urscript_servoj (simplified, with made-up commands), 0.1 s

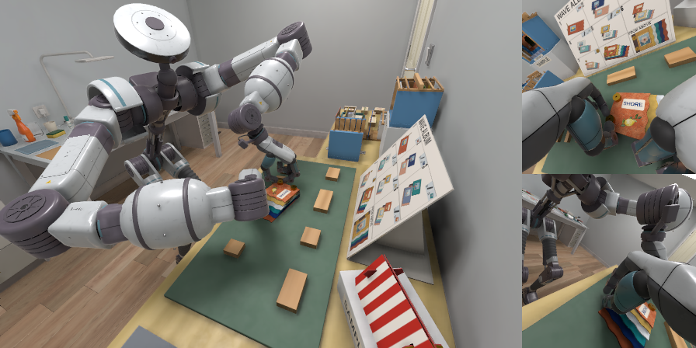R joints 109 48 -76 96 139 -81 -82, 634 -97 36, -24 34 -91, -51 75 42, 4, tips 22 46 153, 29 71 155, 6 71 155. L joints 150 25 -117 120 73 -86 130, 668 24 42, -4 -3 -100, -81 -58 4, 5, tips 26 -39 133, 28 -74 135, 9 -55 80. Torso joints 273. Camera 1048 -542 506, -54 65 -53, 80 60 -7
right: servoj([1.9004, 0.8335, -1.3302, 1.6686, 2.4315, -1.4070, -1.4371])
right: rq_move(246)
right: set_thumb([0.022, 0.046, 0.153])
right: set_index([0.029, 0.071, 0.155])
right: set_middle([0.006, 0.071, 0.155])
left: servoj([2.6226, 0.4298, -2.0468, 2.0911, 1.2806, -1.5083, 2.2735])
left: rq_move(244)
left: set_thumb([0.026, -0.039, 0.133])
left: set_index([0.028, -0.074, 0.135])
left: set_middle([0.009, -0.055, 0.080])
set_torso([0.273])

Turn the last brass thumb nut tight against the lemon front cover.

right: servoj([1.9007, 0.8322, -1.3304, 1.6652, 2.4320, -1.4095, -1.4385])
right: rq_move(245)
right: set_thumb([0.021, 0.046, 0.154])
right: set_index([0.029, 0.070, 0.155])
left: servoj([2.6264, 0.5416, -2.0717, 2.1635, 1.1003, -1.2672, 1.8701])
left: rq_move(255)
left: set_thumb([0.026, -0.060, 0.122])
left: set_index([0.031, -0.053, 0.123])
left: set_middle([0.009, -0.055, 0.079])
